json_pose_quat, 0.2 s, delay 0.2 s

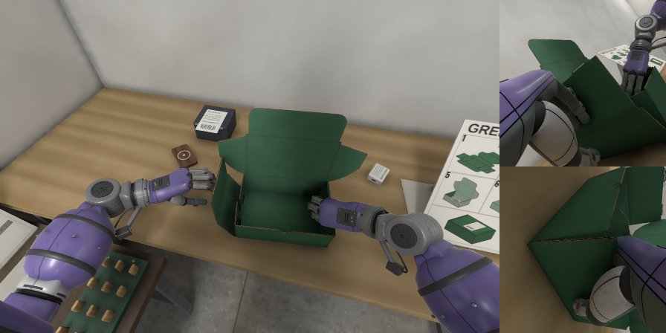R 492 -105 33, 67 6 -74, -9 100 0, 7, tips 15 43 122, 21 65 124, 4 65 124, -12 64 121. L 431 198 83, 37 -61 -71, -36 60 -71, 36, tips 15 -21 124, 21 -72 125, 4 -73 125, -13 -73 122. Base. Camera 143 19 573, 63 16 -76, 24 -97 0
{"right": {"position": [0.492, -0.105, 0.033], "rotation": [0.359, -0.044, 0.932, 0.015], "gripper": 0.007, "thumb": [0.015, 0.043, 0.122], "index": [0.021, 0.065, 0.124], "middle": [0.004, 0.065, 0.124], "ring": [-0.012, 0.064, 0.121]}, "left": {"position": [0.431, 0.198, 0.083], "rotation": [0.104, -0.248, 0.890, -0.369], "gripper": 0.036, "thumb": [0.015, -0.021, 0.124], "index": [0.021, -0.072, 0.125], "middle": [0.004, -0.073, 0.125], "ring": [-0.013, -0.073, 0.122]}, "base": [0.000, 0.000, 0.000]}

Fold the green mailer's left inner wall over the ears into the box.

{"right": {"position": [0.490, -0.103, 0.026], "rotation": [0.357, -0.043, 0.933, 0.016], "gripper": 0.000, "thumb": [0.026, 0.068, 0.108], "index": [0.021, 0.054, 0.120], "middle": [0.005, 0.058, 0.122], "ring": [-0.012, 0.057, 0.119]}, "left": {"position": [0.443, 0.140, 0.090], "rotation": [0.082, -0.165, 0.921, -0.343], "index": [0.021, -0.073, 0.125]}}
